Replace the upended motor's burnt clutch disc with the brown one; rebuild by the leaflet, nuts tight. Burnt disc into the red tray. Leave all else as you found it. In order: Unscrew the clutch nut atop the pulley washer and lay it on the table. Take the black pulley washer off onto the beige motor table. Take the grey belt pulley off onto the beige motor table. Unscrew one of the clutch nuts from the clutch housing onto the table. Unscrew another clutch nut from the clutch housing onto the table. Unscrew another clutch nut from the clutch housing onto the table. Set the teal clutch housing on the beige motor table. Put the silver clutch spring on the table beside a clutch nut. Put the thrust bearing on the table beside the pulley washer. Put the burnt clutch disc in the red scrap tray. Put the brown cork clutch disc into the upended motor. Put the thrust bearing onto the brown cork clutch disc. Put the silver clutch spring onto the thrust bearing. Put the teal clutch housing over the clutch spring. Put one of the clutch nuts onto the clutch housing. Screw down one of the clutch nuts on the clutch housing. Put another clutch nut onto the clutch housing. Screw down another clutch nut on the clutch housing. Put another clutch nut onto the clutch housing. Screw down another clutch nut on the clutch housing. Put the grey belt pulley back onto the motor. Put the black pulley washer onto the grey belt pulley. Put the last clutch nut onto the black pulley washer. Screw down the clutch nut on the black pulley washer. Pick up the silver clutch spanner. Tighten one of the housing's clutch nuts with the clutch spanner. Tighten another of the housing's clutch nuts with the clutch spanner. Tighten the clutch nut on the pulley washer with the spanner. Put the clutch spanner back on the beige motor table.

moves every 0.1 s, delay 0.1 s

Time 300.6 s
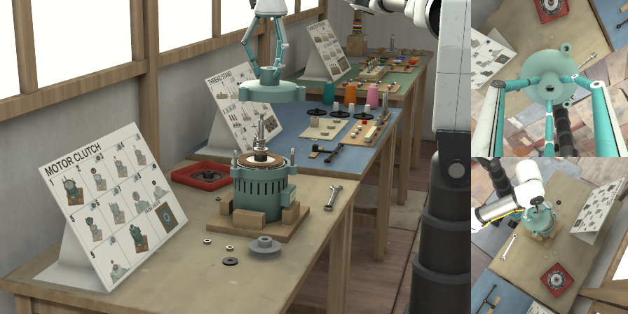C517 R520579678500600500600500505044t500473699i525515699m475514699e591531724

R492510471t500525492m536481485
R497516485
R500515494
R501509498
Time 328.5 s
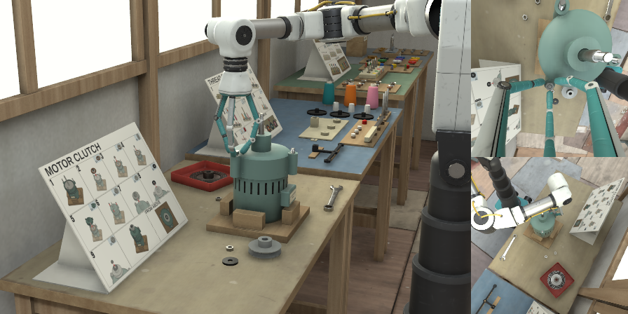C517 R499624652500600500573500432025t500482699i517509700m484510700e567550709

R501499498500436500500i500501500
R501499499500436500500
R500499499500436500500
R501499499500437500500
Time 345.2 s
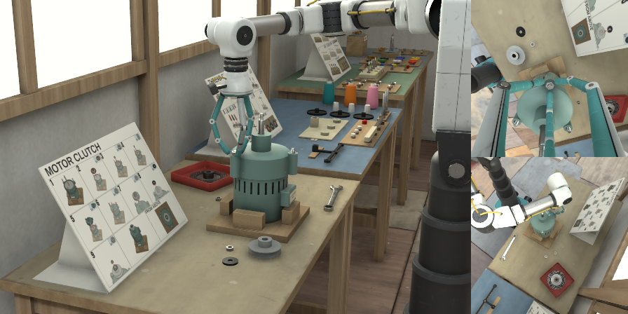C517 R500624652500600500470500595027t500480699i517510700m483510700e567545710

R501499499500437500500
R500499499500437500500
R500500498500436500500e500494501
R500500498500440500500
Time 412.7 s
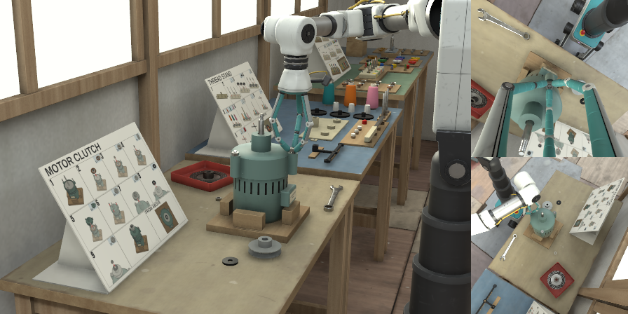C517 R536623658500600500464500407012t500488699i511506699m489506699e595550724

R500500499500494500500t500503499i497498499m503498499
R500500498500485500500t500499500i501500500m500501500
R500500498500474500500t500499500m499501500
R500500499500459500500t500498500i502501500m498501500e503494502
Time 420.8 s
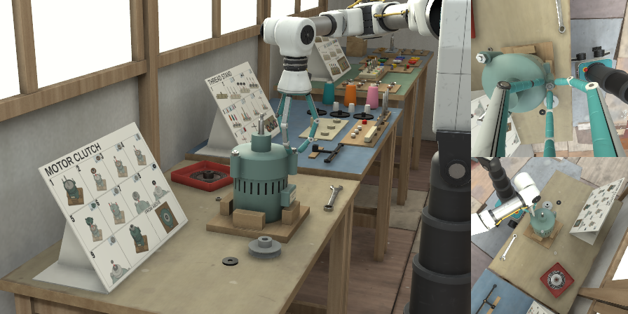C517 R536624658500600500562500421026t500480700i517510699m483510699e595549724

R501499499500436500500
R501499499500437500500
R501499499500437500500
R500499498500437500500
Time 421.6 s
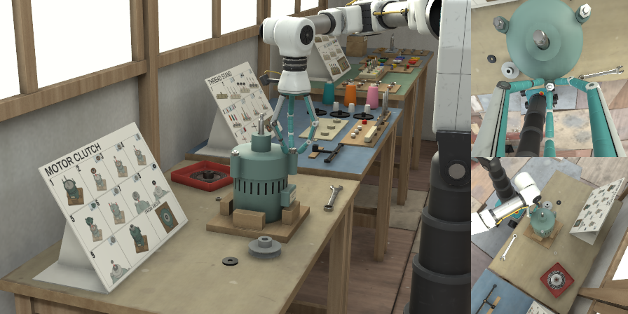C517 R536624658501600500579500561027t500480700i517510699m483510699e594546724

R501499499500437500500
R501500499500437500500
R500500499500436500500e503495502
R500499498500436500500
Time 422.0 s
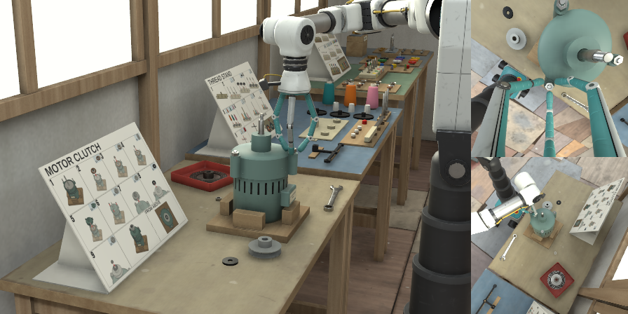C517 R536624658500600500513500599027t500480700i517510699m483510699e594545724

R500499498500436500500
R501499498500437500500
R501499499500437500500
R501499499500436500500e504496502
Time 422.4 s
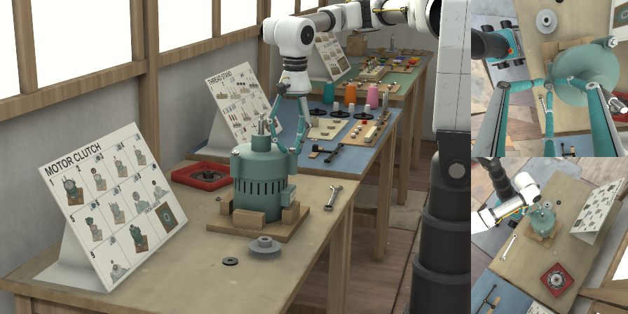C517 R536624658500600500439500579027t500480700i517510699m483510699e593544724

R501499499500436500500
R500499499500436500500
R500499499500440500500
R500499499500458500500
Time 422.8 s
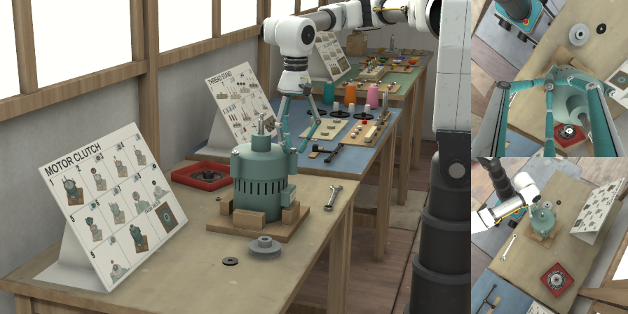C517 R536624658500600500401500513027t500480700i517510699m483510699e594542724

hold
hold
hold
hold
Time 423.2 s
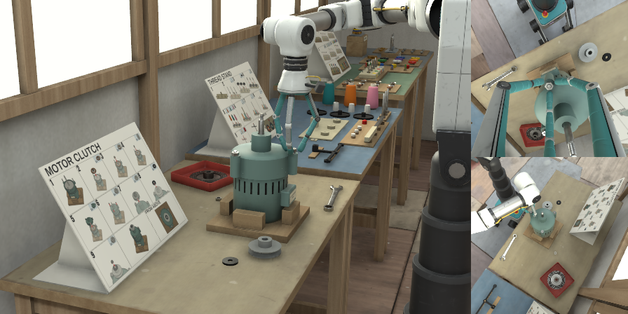C517 R536624658500600500403500477027t500480700i517510699m483510699e594542724

R501500498500502500500t500503500i498499500m502498500
R501500498500506500500t500505500i496498500m504497500
R501499499500515500500t500505500i496498500
R501499499501526500500t500505500i496498500m504498500e502498501
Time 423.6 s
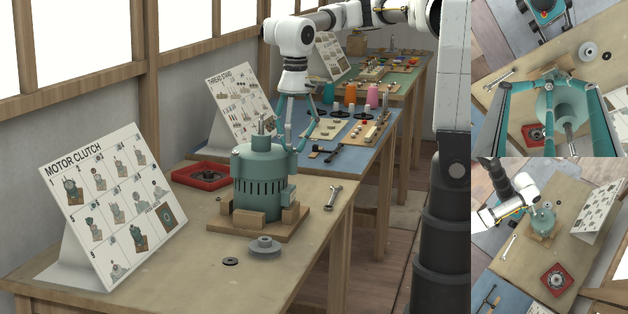C517 R536624658500600500402500481020t500484700i514509699m486508699e594542724

R501499499501540500500t500505500i496497500m504498500
R500499498500552500500t500500499i496497500m504498500
R500499498500560500500t500504498i496498498m503497498
R500499499500563500500t500508497i492496496m509494496
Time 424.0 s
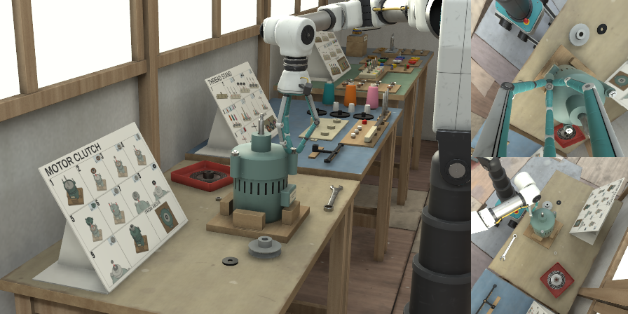C517 R536624658500600500402500522016t500486700i512507700m488507700e594542724

R501499499500564500500t500513496i487494495m513492494e504502501
R501499498500564500500i487493495m514492494
R501499499500564500500
R500499499500563500500
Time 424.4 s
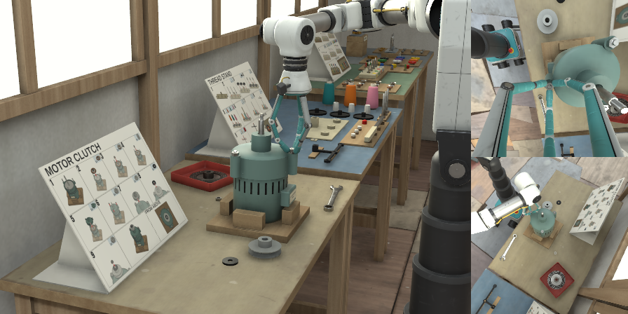C517 R536624658501600500455500589013t500487699i511507699m489507699e594544724

R500499499500563500500m513491495e504501501
R500499499501563500500
R501499499501564500500
R501499498501564500500
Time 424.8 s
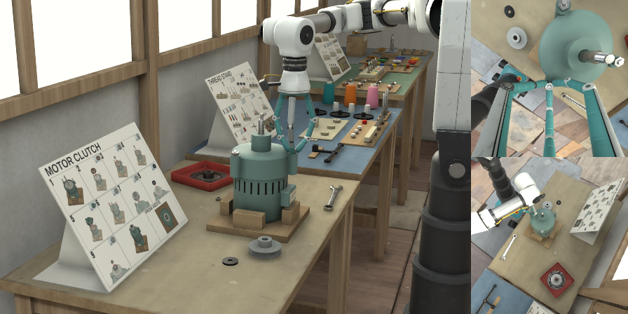C517 R536624658501600500530500595013t500487699i511507699m489506699e594545724

R501498498500564501500
R501498499500564500500e505501502
R501498499500564500500
R501499498500564500500
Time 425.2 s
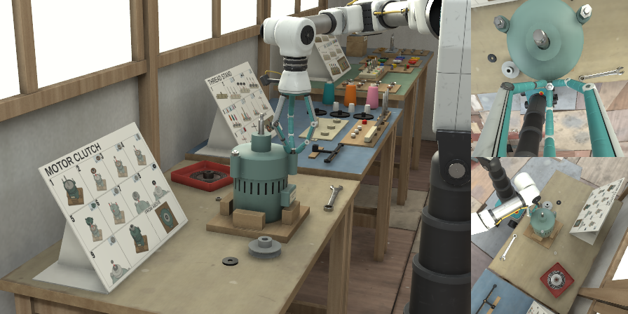C517 R536624658500600499589500546013t500487699i511507699m489506699e595546724

R501498498500563500500
R501498498500563500500
R500499498500563500500e503500501
R500499498501564500500
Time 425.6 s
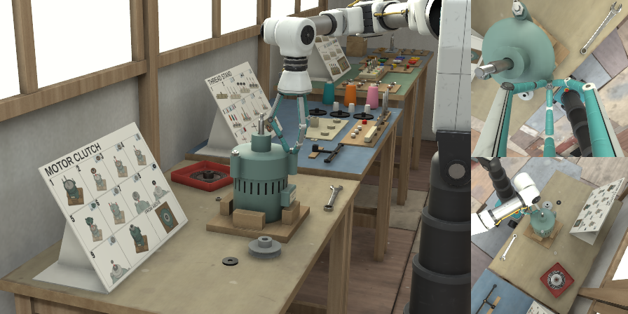C517 R536624658500600499596500470013t500487699i511507699m489506699e595547724

R500498498501564500500
R500498498500564500500
R500498499500564500500
R501498499500564500500
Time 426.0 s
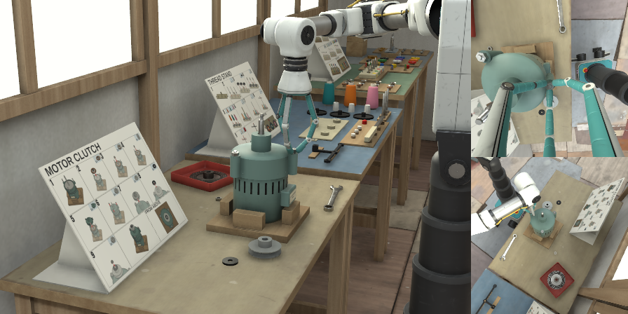C517 R536624658500600500547500412013t500487699i512507699m489507699e595548724

R501498498500564500500e504502501
R501498498500560500500
R500498498500542500500
hold
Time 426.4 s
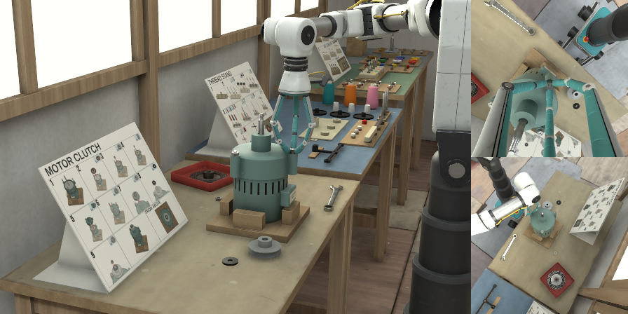C517 R536624658500600500473500404013t500487699i511507699m489507699e595549724

hold
hold
hold
R501498498500498500500t500505499i493497498m506495498
R501498498500494500500t500501500i500500501m500500501
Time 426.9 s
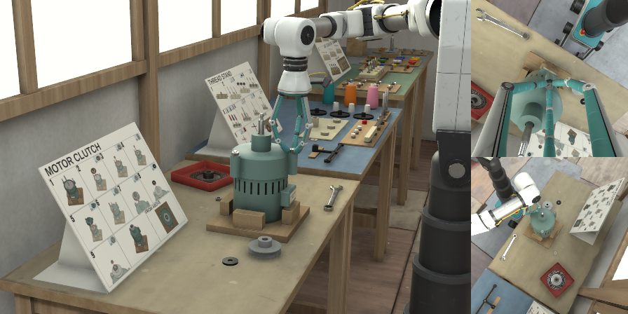C517 R536624658500600500463500407013t500487699i511507699m489506699e595550724

R501498499500485500500t500499500i501500500m499501500
R500499499500475500500t500499499i502501499m499501499
R500499499500460500500t500498499i502501499m499501499
R501500499500447500500t500497500i502501500m498502500
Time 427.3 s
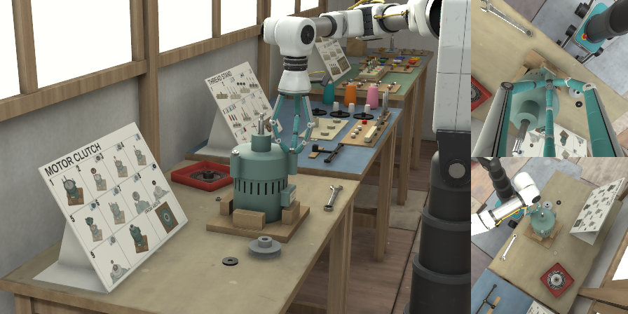C517 R536624658500600500479500402016t500485699i513507699m488507700e595550724

R501499499500440500500t500497500i503502500m496502500e503494502
R501500499500437501500t500497500m496502500
R501499499500437501500t500498500i502501500
R501499499500436500500
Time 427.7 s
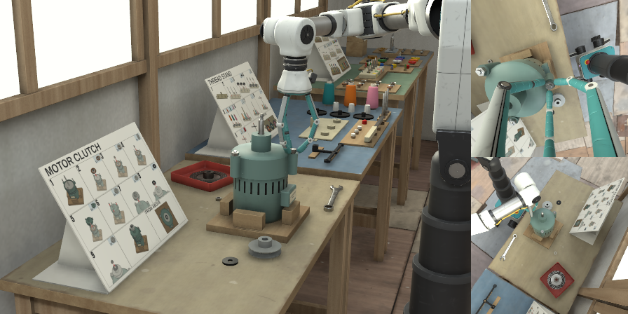C517 R536624658500600499545499411024t500482699i516509699m484509699e595548724

R501499499501436500500
R500499498501436500500e500495501
R501500498500437500500
R501499498500437500500
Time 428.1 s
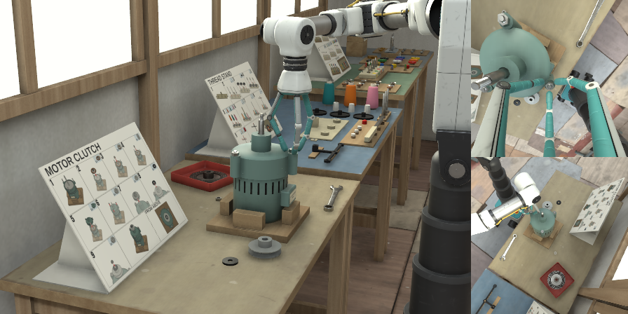C517 R536624658500600500592500460026t500481699i517509699m483510699e595548724

R501499499500437500500
R501499499500436500500e503495502
R501499499500436500500
R500499499500436500500
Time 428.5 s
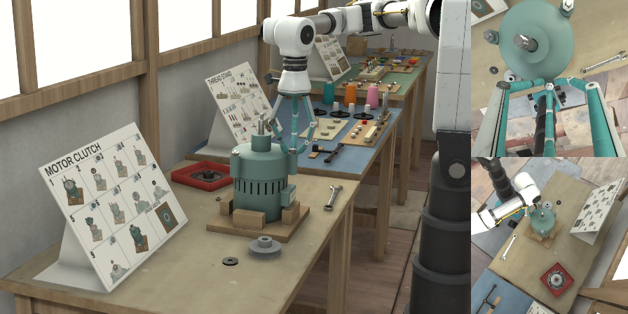C517 R536624658500600500590500545026t500481699i517509699m483510699e594546724

R500499499500437500500
R501500498500437500500
R501499498500437500500e503495502
R501499498500436500500
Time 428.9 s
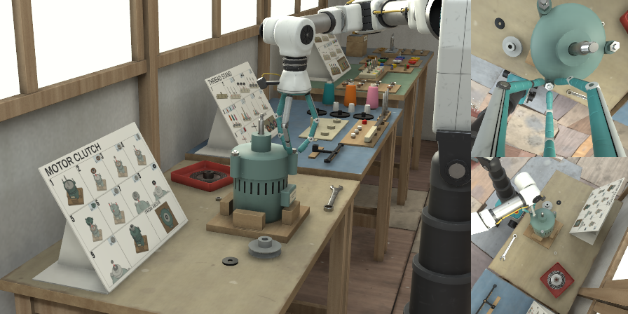C517 R536624658500600500532500595026t500481699i517509699m483510699e594545724

R500499499500436500500
R500499499500436500500
R501499499500437500500
R501499499500437500500e503496501
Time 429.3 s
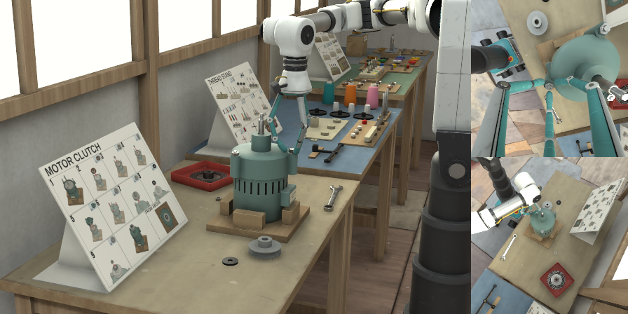C517 R536624658500600500456500590026t500481699i517509699m483510699e594544724

R501500498500436500500
R500499499500436500500
R500499499500436500500
R501499499500440500500e503496501
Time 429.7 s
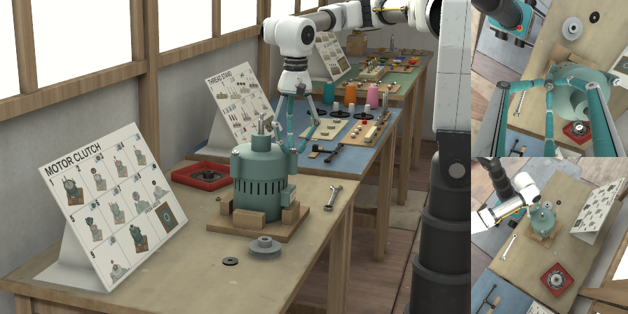C517 R536624658500600500405500532026t500481699i517509699m483510699e594543724

R501499499500458500500
hold
hold
hold
